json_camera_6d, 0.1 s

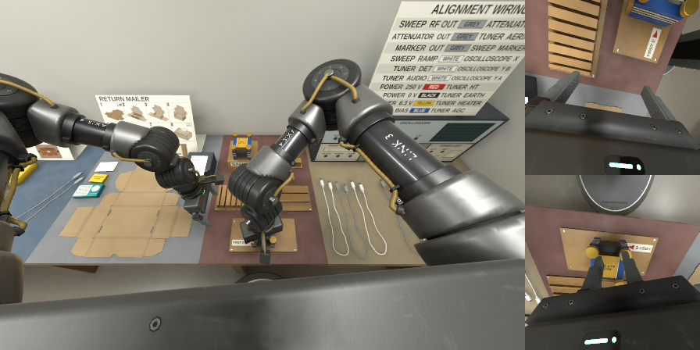R -3 200 564, 0 58 81, -95 26 -19, 34. L -178 114 615, 21 57 79, 0 81 -59, 110. Base. Head -4 54. Camera 688, 0 -59 -81
{"right": {"position": [-0.003, 0.200, 0.564], "rotation": [0.323, 0.768, -0.553, -0.946, 0.260, -0.192], "gripper": 0.034}, "left": {"position": [-0.178, 0.114, 0.615], "rotation": [0.978, -0.122, -0.170, -0.001, 0.810, -0.586], "gripper": 0.110}, "base": [0.000, 0.000, 0.000], "head": [-0.077, 0.944]}

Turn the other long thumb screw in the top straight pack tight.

{"right": {"position": [0.010, 0.200, 0.564], "rotation": [0.735, 0.551, -0.395, -0.678, 0.594, -0.433], "gripper": 0.034}, "left": {"position": [-0.178, 0.114, 0.615], "rotation": [0.978, -0.122, -0.170, -0.001, 0.810, -0.586], "gripper": 0.110}, "base": [0.000, 0.000, 0.000], "head": [-0.077, 0.944]}
